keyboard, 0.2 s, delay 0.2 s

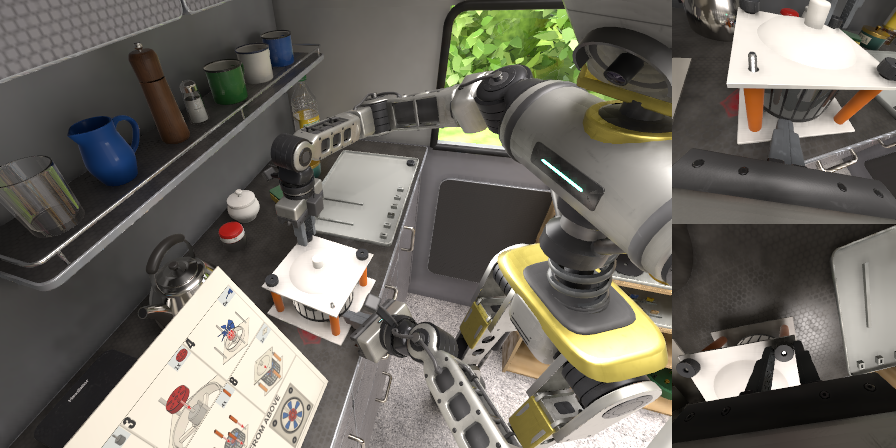R -106 523 561, 0 100 0, 43 0 90, 28. L -17 611 401, -61 50 61, 71 1 70, 0. Base. Camera 1491, -5 66 75, 100 8 0

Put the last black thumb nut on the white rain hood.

R> d1 r2 z8
